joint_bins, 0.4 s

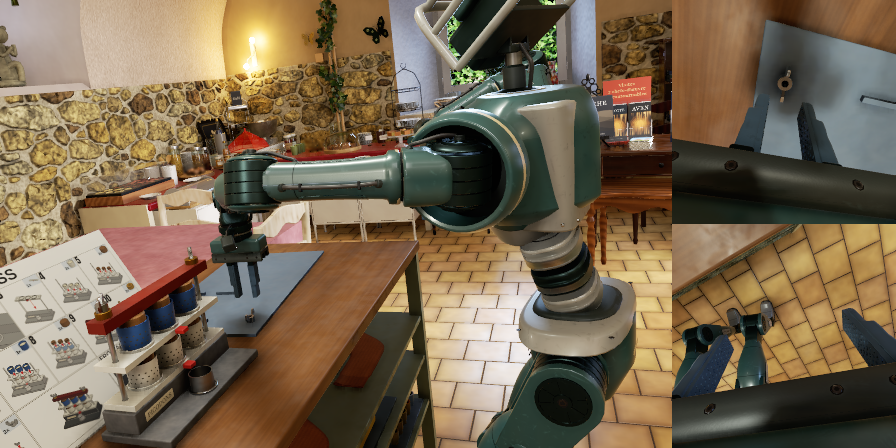R joints -28 116 18 125 102 -67 43, 349 -330 982, 0 0 -100, 0 -100 0, 110. L joints 95 30 -108 73 -81 77 -30, 564 191 936, 1 0 -100, 94 33 1, 30. Torso joints 413. Base. Camera -255 984 1341, 56 -79 -25, -83 -55 -13

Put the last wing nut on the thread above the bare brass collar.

128 128 128 128 128 128 128 255 122 130 127 127 126 122 127 70 128 128 128 128
